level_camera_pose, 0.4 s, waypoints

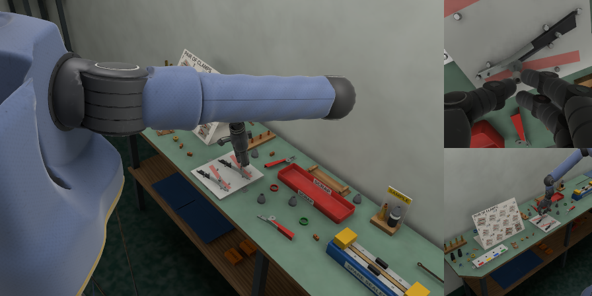R 114 1097 1286, 18 97 15, -20 -12 97, 1, tips 0 -13 176, 15 12 178, -15 8 177. Base. Camera 1163, 2 63 78, 100 -2 0
R529774571518597515480488597001t500500500i500500500m500500500 B500500500

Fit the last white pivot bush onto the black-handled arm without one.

R529779571518597515480488597000t500503499i500495498m500501500
